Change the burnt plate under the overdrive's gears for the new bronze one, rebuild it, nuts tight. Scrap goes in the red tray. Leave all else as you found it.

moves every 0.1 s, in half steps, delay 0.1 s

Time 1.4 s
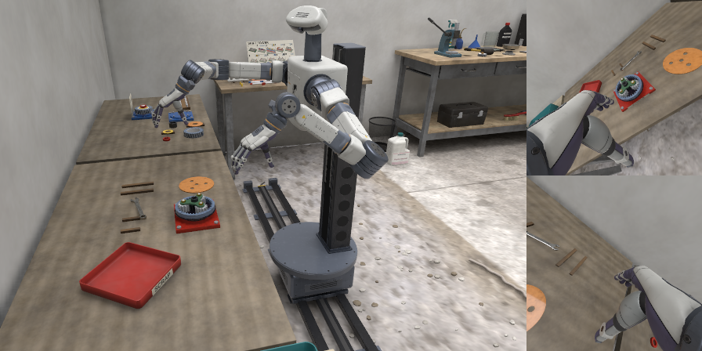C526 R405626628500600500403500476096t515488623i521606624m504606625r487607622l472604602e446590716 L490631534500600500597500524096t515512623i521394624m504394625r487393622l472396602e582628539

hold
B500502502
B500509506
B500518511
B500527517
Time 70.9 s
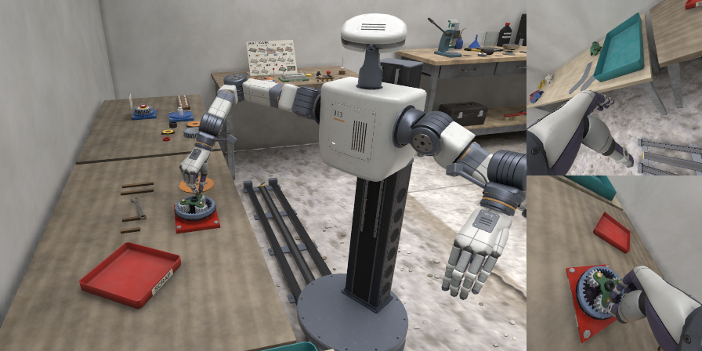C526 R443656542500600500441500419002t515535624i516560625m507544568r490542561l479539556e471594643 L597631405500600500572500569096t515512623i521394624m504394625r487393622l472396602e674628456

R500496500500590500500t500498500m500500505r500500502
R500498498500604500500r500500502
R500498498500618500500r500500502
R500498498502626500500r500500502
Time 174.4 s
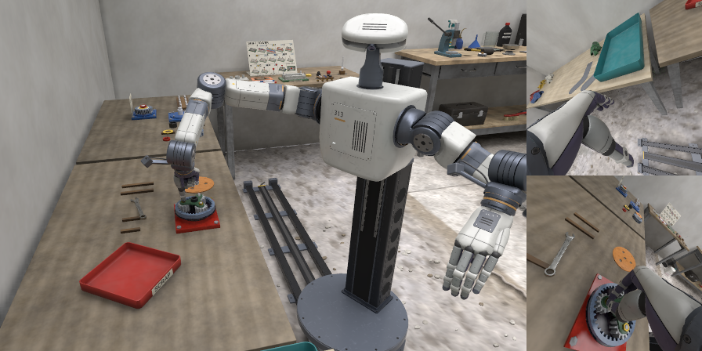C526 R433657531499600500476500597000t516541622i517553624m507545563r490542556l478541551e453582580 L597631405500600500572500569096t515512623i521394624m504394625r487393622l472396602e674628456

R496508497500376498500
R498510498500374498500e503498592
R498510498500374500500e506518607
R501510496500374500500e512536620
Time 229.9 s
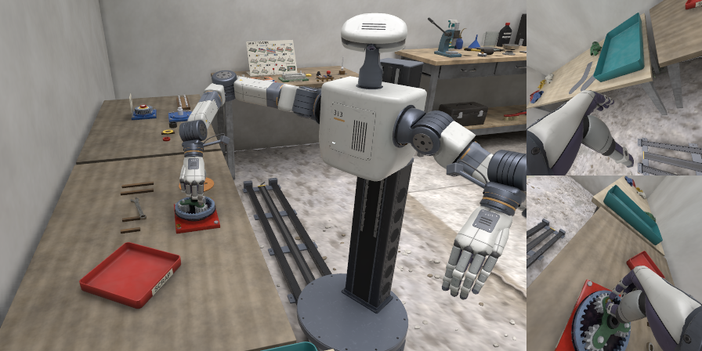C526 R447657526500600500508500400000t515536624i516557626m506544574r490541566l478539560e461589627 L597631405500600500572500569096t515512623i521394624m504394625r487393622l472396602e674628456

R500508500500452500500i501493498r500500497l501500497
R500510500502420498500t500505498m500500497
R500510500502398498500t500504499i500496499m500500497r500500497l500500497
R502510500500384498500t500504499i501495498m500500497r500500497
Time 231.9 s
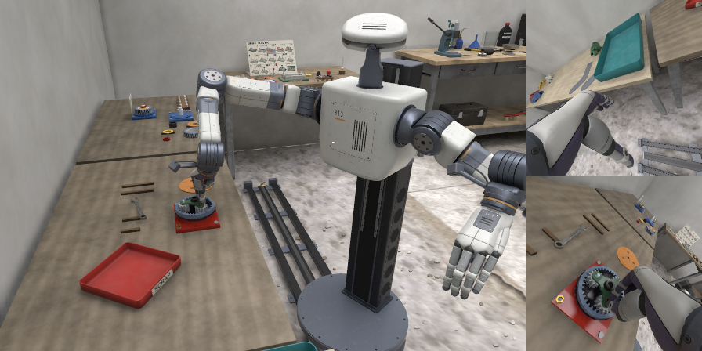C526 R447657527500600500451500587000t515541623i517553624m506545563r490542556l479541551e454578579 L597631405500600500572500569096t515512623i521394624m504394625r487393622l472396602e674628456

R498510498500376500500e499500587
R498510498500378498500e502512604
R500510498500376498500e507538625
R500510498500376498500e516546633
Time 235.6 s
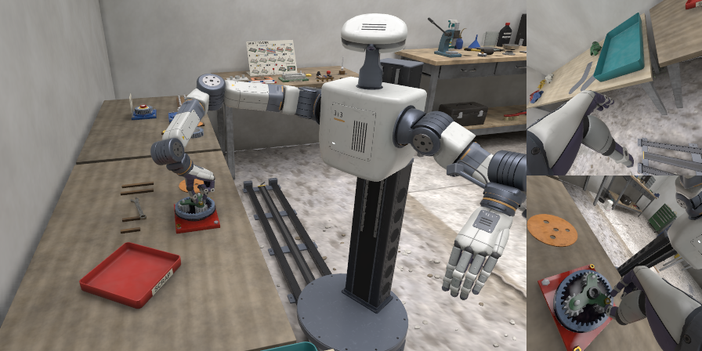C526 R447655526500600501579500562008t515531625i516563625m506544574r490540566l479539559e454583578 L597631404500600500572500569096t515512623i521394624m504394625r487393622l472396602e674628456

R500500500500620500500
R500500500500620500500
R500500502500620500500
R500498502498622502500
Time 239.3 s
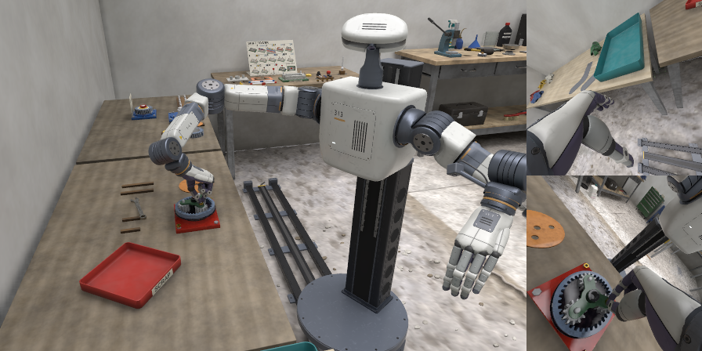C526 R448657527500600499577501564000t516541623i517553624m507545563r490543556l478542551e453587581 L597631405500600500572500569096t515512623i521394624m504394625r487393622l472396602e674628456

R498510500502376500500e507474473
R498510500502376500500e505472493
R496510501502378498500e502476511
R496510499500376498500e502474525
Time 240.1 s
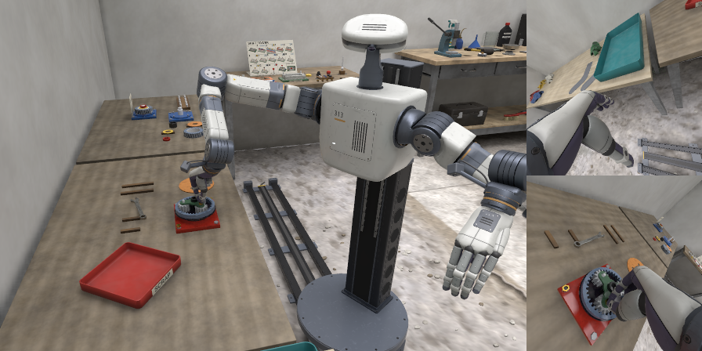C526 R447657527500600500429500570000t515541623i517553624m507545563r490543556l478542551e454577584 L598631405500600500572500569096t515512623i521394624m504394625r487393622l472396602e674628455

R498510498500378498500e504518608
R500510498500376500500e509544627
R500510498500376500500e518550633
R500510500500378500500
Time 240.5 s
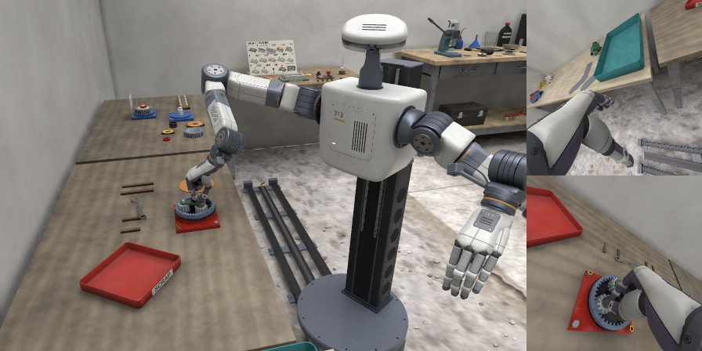C526 R447657527500600500400500496000t515541623i517553624m507545563r490543556l478542551e455580604 L597631405500600500572500569096t515512623i521394624m504394625r487393622l472396602e674628455

R500510500500388500500
R502510500500398500500
R502510500500412498500
R502510502500426498500
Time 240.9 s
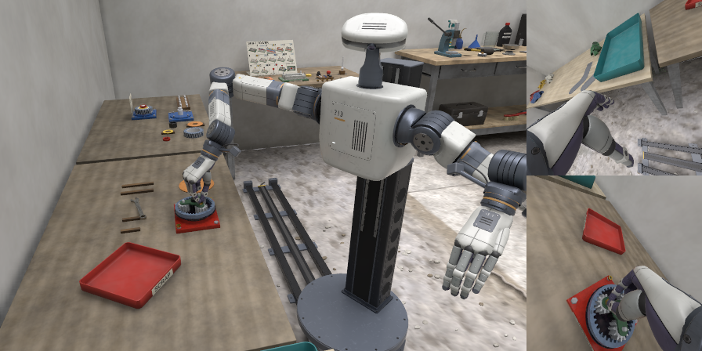C526 R447656526500600501431500428000t515541623i517553624m507545563r490543556l478542551e460586624 L597631405500600500572500569096t515512623i521394624m504394625r487393622l472396602e674628456

R500510502498450500500
R500510502498474500500
hold
hold
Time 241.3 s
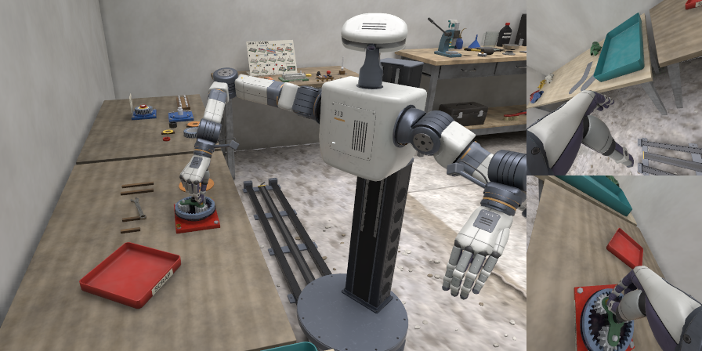C526 R447656526499600500461499408000t515541623i517553624m507545563r490543556l478542551e462587629 L597631405500600500572500569096t515512623i521394624m504394625r487393622l472396602e674628456

hold
R500506502t500504499i500497499m500500501r500500501l500500501
R500502502502504498500t500498500i499502500m500500502r500500503l500500503
R500500502502522498500t500492501i499508501m500499506r500498509l501498506
R502498500502548500500t500490502i499510502m500499509l501498506
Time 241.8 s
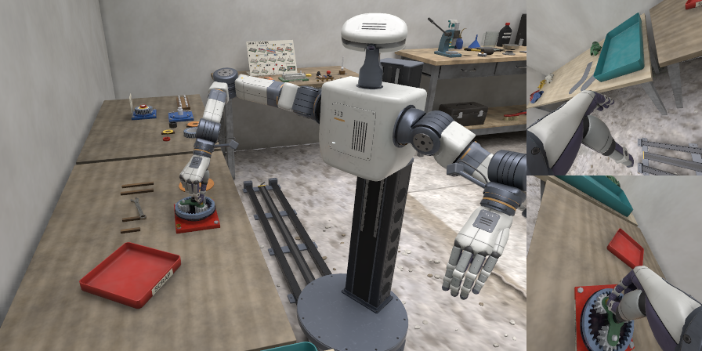C526 R447656527500600500460500408000t515540623i517554624m507545565r490542558l478541553e462587629 L597631405500600500572500569096t515512623i521394624m504394625r487393622l472396602e674628456

R502496500500574502500t500491501r500499505e488518478
R500492498500594502500t500496501m499500505r500500502l500499503e477522456
R500496500498608500500e470508428
R500496498498616500500
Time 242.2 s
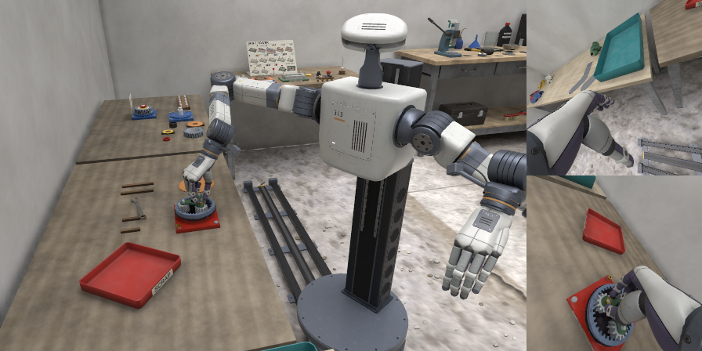C526 R447655527500600501419500441008t515531625i516563626m506544573r490541565l478539559e460589625 L597630405500600500572500569096t515512623i521394624m504394625r487393622l472396602e674628456

R500500498500620500500
R500500498502622500500e471486371
R500500498502624500500
R500498498502622500500e491484385
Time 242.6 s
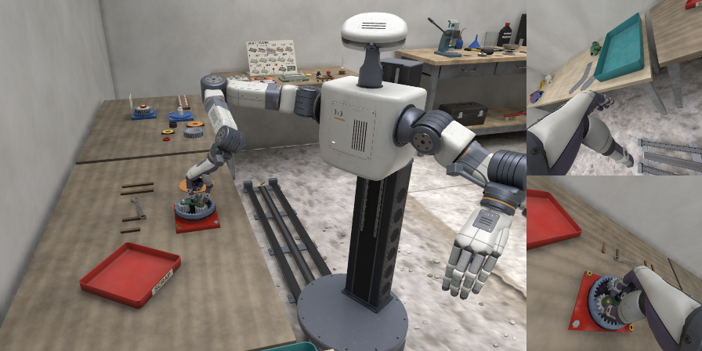C526 R447655527500600499402500518008t515531625i516563626m506544574r490541566l478539560e454588604 L597631404500600500572500569096t515512623i521394624m504394625r487393622l472396602e674628456

R502502500502622498500e502462393
R500498500502622498500e511444402
R500496500502622498500e511462423
R500498500502622498500e510480441
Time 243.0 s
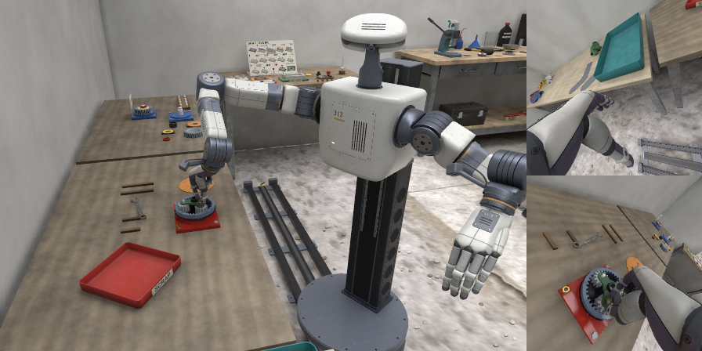C526 R447655526500600499447500585008t515531625i516563626m506544574r490541566l478539560e453582584 L597631404500600500572500569096t515512623i521394624m504394625r487393622l472396602e674628455

R500498500500620500500
R498498500500622500500e500510486
R500500500500622500500
R498500500500622500500
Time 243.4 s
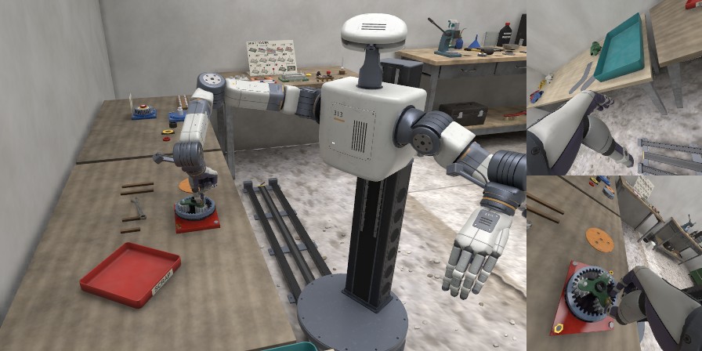C526 R447655526500600500528500596008t515531625i516563626m506544574r490541566l478539560e454581576 L597631404500600500572500569096t515512623i521394624m504394625r487393622l472396602e674628456

R500500500500620500500
R500500500500620500500e493512552
R500500502498620500500
R500500502498620500500
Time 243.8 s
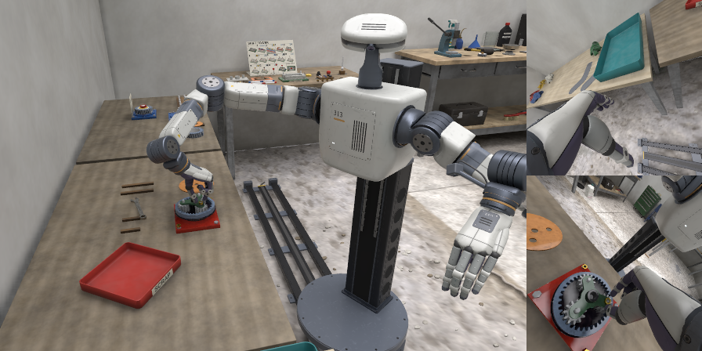C526 R447655526500600501590500545008t515531625i516563626m506544574r490541566l478539560e453584582 L597631404500600500572500569096t515512623i521394624m504394625r487393622l472396602e674628456

R500500502498622500500
R500498502500622500500
R500498502500620502500
R500498500500622502500
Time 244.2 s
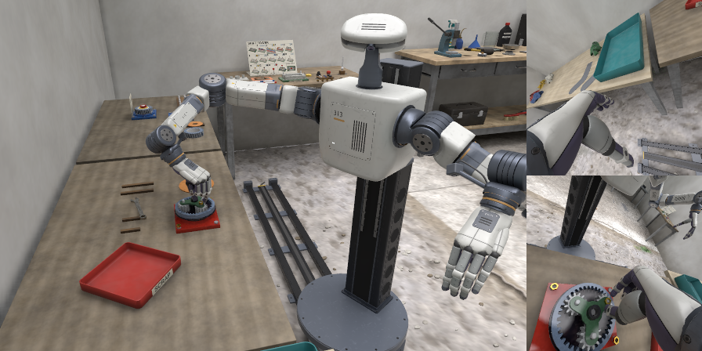C526 R447655526500600501593500464008t515531625i516563626m506544574r490541566l478539560e453586599 L597631405500600500572500569096t515512623i521394624m504394625r487393622l472396602e674628456

R502500500498616502500
R502502500498608502500
R502506500498596502500
R502506500498580502500
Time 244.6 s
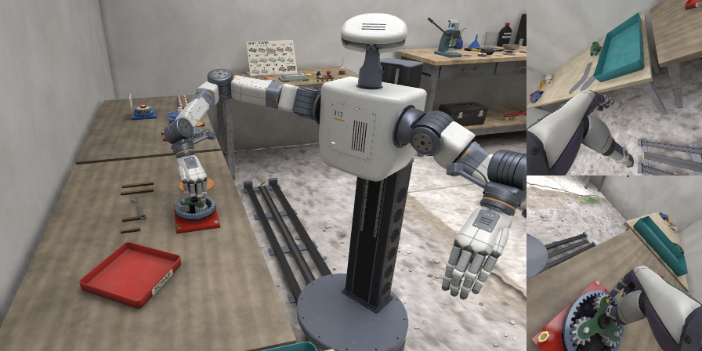C526 R447655527500600501541501409008t515531625i516563626m506544574r490541566l478539560e458586619 L597631405500600500572500569096t515512623i521394624m504394625r487393622l472396602e674628456

R502504500498558500500
R502502498498532500500
hold
R500500500
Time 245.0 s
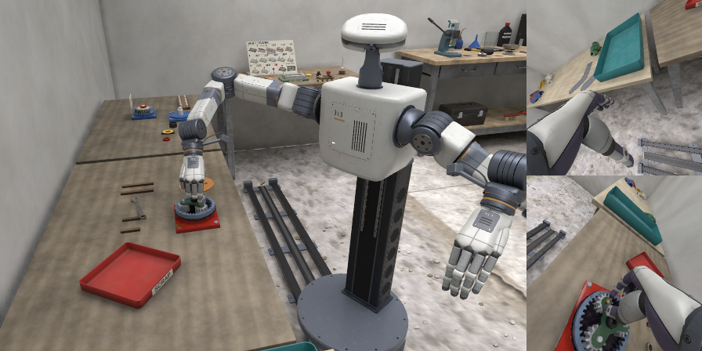C526 R447656526500600500508500400008t515531625i516563626m506544574r490541566l478539560e461586626 L597631405500600500572500569096t515512623i521394624m504394625r487393622l472396602e674628456

hold
Rt500506500i500495500
Rt500507500i500494500
Rt500504499
Rt500507498i501494498m500500499l501500499
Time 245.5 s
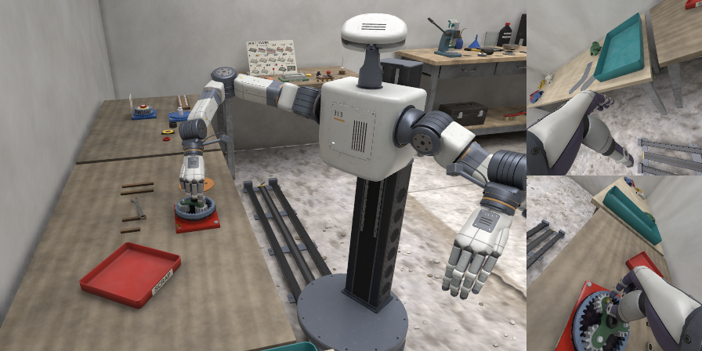C526 R447656527500600500508500400002t515535625i516559626m506544574r490541566l478539560e462586627 L597631405500600500572500569096t515512623i521394624m504394625r487393622l472396602e674628456

Rt500501500i500498500m501500500l501500500
R500502500
R500504500m500500501
R500506500
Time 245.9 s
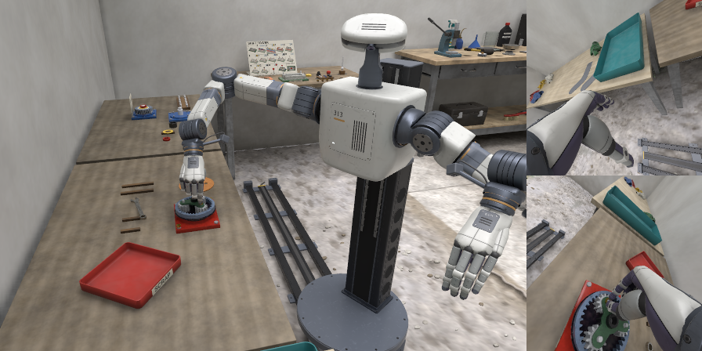C526 R447656527500600500508500400000t515538624i516556626m507544574r490541566l479539559e462586627 L597631405500600500572500569096t515512623i521394624m504394625r487393622l472396602e674628456

R500510500500498500500
R500510500502480500500
R500510500502458500500
R500510500502428500500i500500499e482524464
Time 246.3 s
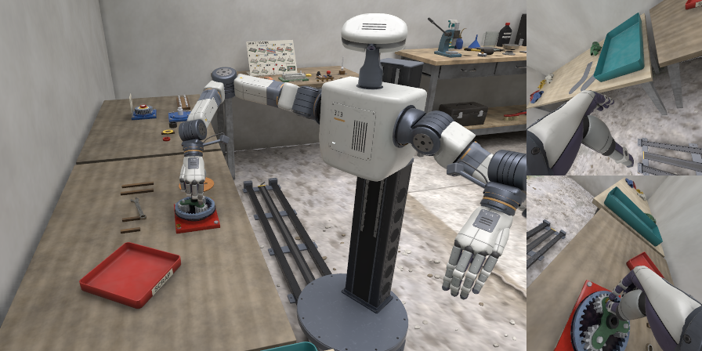C526 R447656526500600500512500401000t515538625i516556626m506544574r490541566l479539559e461586626 L597631405500600500572500569096t515512623i521394624m504394625r487393622l472396602e674628456

R500510500500402498500
R502510500500384498500t499501499
R502508498500378498500
R502506498500378498500i500500499
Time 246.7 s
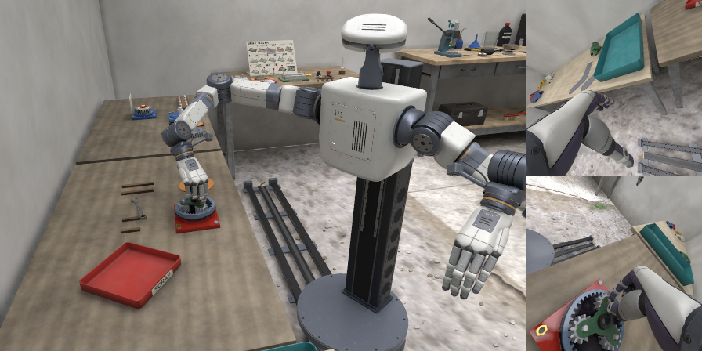C526 R447657526499600500566501425000t515536625i516557625m506544575r490541566l479539559e457589616 L597631405500600500572500569096t515512623i521394624m504394625r487393622l472396602e674628455

R502506500502376498500t500506499i501496499m500500499
R502506500502376498500t500510498i501493498m500500497r500500498l500501498e487490384
R502506500502376498500r500500497l500500497
R502506500502376500500m500500497
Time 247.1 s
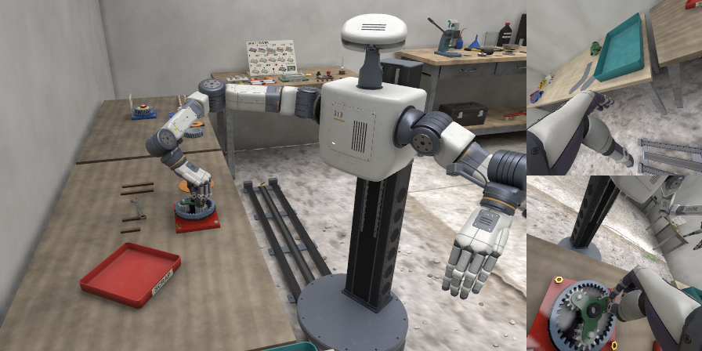C526 R447657526499600500600501497000t515536625i516557625m506544573r490541565l479539559e452590595 L597631405500600500572500569096t515512623i521394624m504394625r487393622l472396602e674628455

R502508502502378500500m500500497r500500497l501500498
R500508502502378498500t500505498i501496499m500500497r500500497l501501498e506490440
R498508502502378498500t500504498i501497499m500500497l501501498e508478455
R498508502502378500500t500503499i500498500m500500497r500500497l500500498e508470467
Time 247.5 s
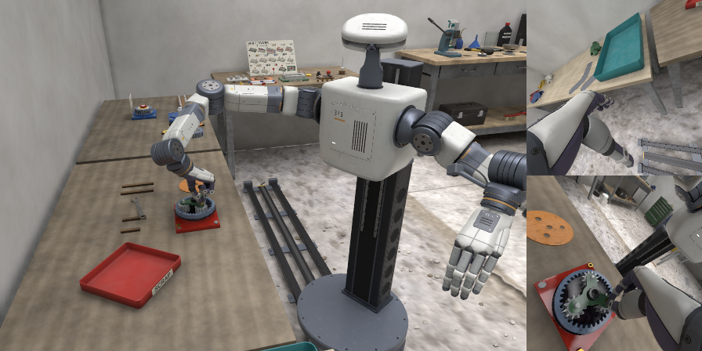C526 R448656526499600499569501572000t516542624i517553624m506544570r490541561l479539556e453587580 L597631405500600500572500569096t515512623i521394624m504394625r487393622l472396602e674628456

R498508502502376500500m500500497r500501498l500501498e507468485
R498508502502376500500e504474501
R496508501502378500500t500502499i500500499e501478516
R496510501500378500500t500501500i500501500m500500501l500500501e501478533
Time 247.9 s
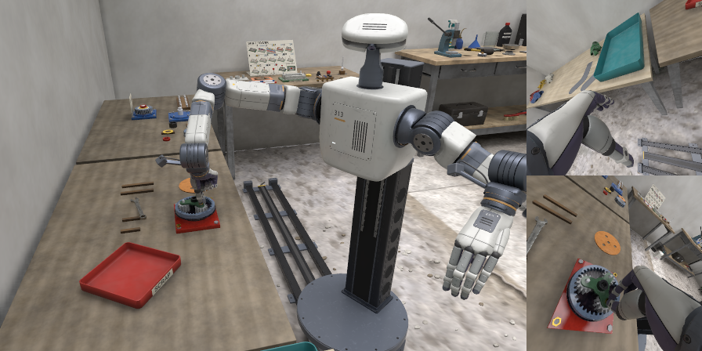C526 R448656527500600500493500600000t515541624i517553624m506544566r490541559l479541553e454581577 L597631405500600500572500569096t515512623i521394624m504394625r487393622l472396602e674628456

R496508501500378500500t500499500i500501500m500500502r500500501
R498508500500376498500t500502499i500499500r500500502l500499502
R498508500502378498500t500504499i500498500r500500501l501500500
R498510500502378500500i500497499m500500499r500501499e501510600
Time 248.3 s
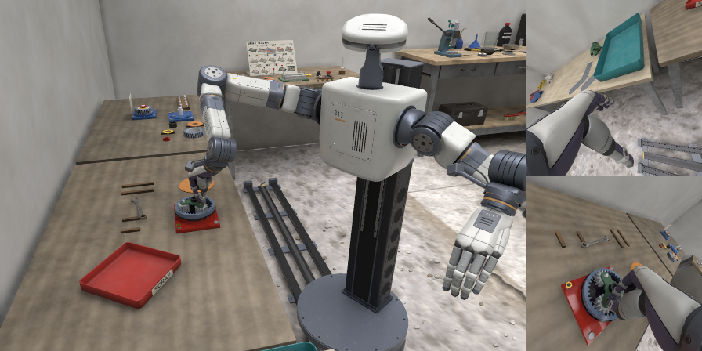C526 R447656527500600500422500562000t516541624i517553624m506544568r490541560l478540554e454577586 L597631405500600500572500569096t515512623i521394624m504394625r487393622l472396602e674628455

R500510500500376500500t500505499i500496499m500500497r500501498l500501498e506530621
R500510500500376500500t500504499i500498499r500501498e513548636
R500510502500376498500t500502499i500499500
R500510502500384500500t500501499i500501500m500500501
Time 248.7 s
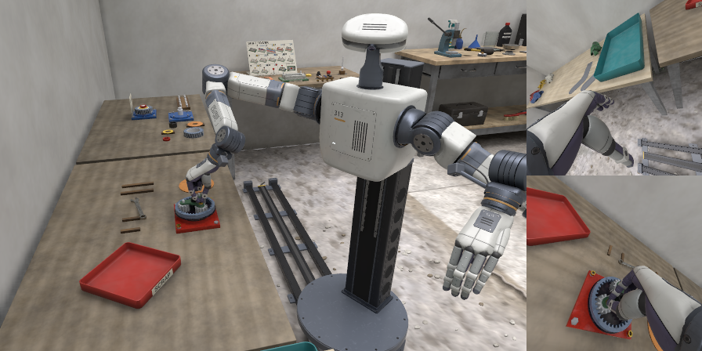C526 R447656526500600500401500485000t515541624i517553624m506544565r490542558l478541553e455581607 L597631405500600500572500569096t515512623i521394624m504394625r487393622l472396602e674628456

R500510502500396500500r500499501l501499501
R500510502500404500500t500501500m500499503r500499502l501499502
R500510502498418498500t500504499i500497499
R500508502498436498500t500506498i501495498m500500499r500500499l500501500
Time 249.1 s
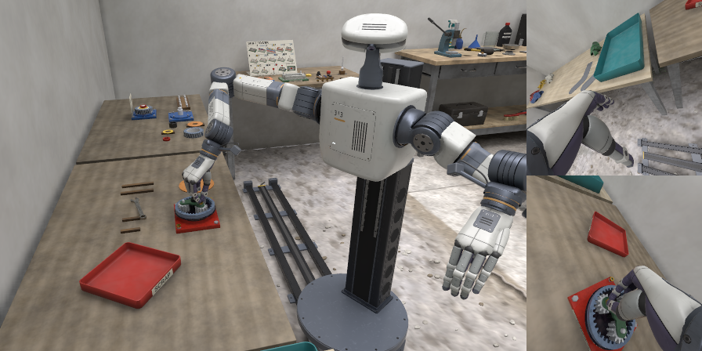C526 R447656526499600501436501423000t516541623i517554624m506544567r490542559l479540554e461586625 L597631405500600500572500569096t515512623i521394624m504394625r487393622l472396602e674628456

R498508502498462500500t500507498i501494498m500500497l500501498
Rr500501497
Rm500500497l500501498
Rt500506498m500501498r499501498
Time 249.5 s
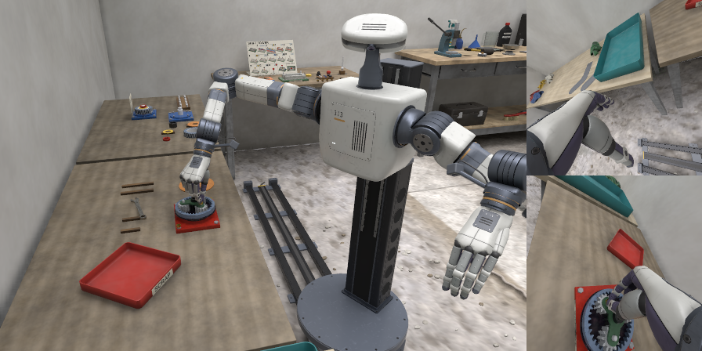C526 R447656526499600500462499407000t516541624i517553624m506544565r490542558l479541553e462587629 L597631405500600500572500569096t515512623i521394624m504394625r487393622l472396602e674628455

Rt500505498i500496499
R500506502t500503498i500498499m500500501r499500500
R500504502t500497500i500503501m500498503r500498503l501498503
R500500502502514498500t500492501i499508501m500500506r500499505l501497504
R500498502502536498500t499490501i498510501m500500508r500498508l501498507
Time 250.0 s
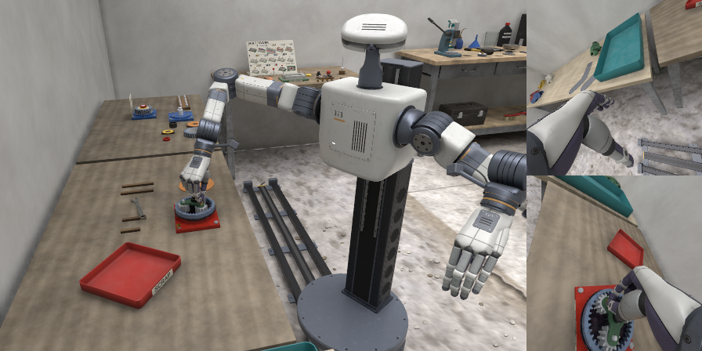C526 R447656526500600500462500408000t516540623i517553624m507543566r490541558l478541553e463587629 L597631405500600500572500569096t515512623i521394624m504394625r487393622l472396602e674628455

R500498500500564500500t499491501i498510501r500499506l500499505e489510480
R500496498500588502500t499496501i499504501m500499504r500500504e480520464
R500496498500604502500t500499500m500500502r500500502l500500501
R500498498500614500500i500499500
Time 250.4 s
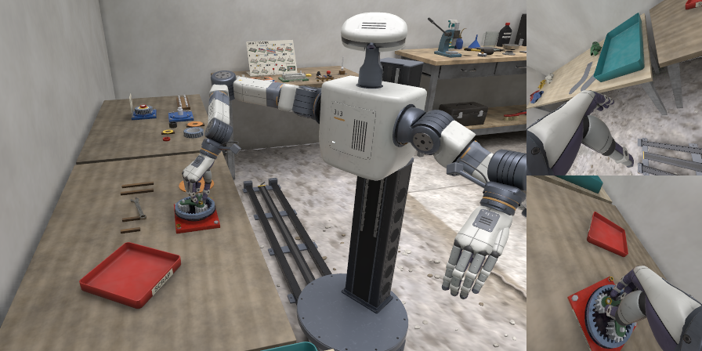C526 R447656527500600500424500435008t515530625i515564626m507543573r490540565l478539559e461589626 L597631405500600500572500569096t515512623i521394624m504394625r487393622l472396602e674628456

R500498498500618500500
R500498498500622500500e470484377
R500498500502624502500
R500498500504622501500e488486380
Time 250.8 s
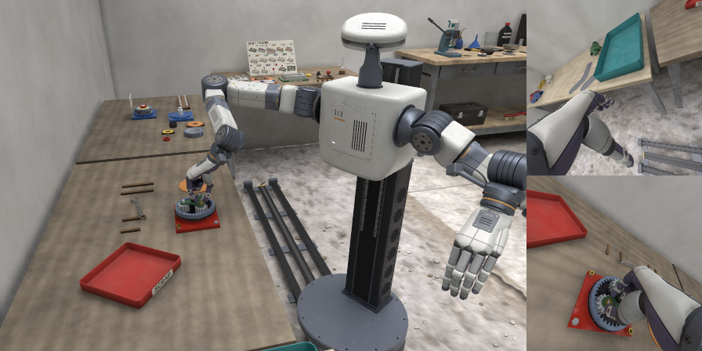C526 R447655527501600499401501510007t515531624i515563625m507544574r490540566l478539559e454588607 L597631405500600500572500569096t515512623i521394624m504394625r487393622l472396602e674628456

R502500498502620498500e497472390
R500500500502620498500e507446398
R500498500502622500500e511454413
R500498500502622500500e511474435
